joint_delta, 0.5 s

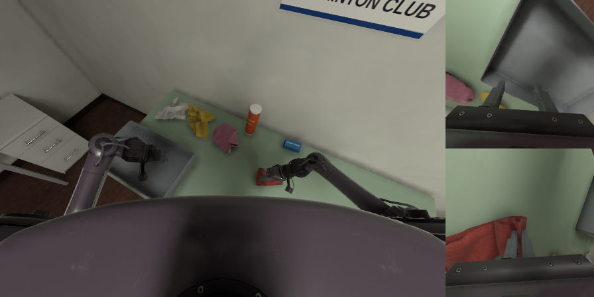R joints 5 46 -35 77 -57 -2 83, 351 -220 65, 1 58 -82, 2 82 58, 6. L joints -9 33 4 111 -84 -58 93, 398 297 211, 26 0 -97, 0 100 0, 55. Torso joints 941. Base. Head 0 62. Camera 118 0 853, 47 0 -88, 0 -100 0

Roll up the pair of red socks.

R654429400161369749269494 L499500501501500500500500 B500500500
